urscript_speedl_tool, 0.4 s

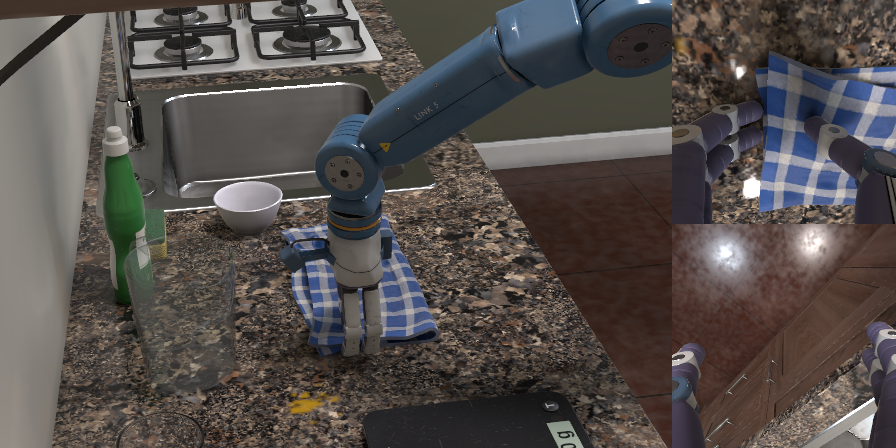R 361 597 1776, 0 100 0, -60 0 -80, 126, tips 0 -75 146, 12 74 147, -12 74 147. L 0 713 1099, -3 99 11, -20 -12 97, 34, tips 0 25 146, 12 -25 147, -12 -26 146. Camera 733, -1 46 89, 100 3 0

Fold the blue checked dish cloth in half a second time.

speedl(in_tool([0.000, 0.000, 0.000, 0.00, 0.00, 0.00]), a=5) # right
rq_move(0) # right
set_thumb([0.000, 0.000, 0.000]) # right
set_index([0.000, 0.000, 0.000]) # right
set_middle([0.000, 0.000, 0.000]) # right
speedl(in_tool([-0.001, 0.006, 0.000, 0.00, 0.00, 0.00]), a=5) # left
rq_move(215) # left
set_thumb([0.000, -0.014, 0.000]) # left
set_index([0.000, 0.011, -0.001]) # left
set_middle([0.000, 0.009, -0.001]) # left
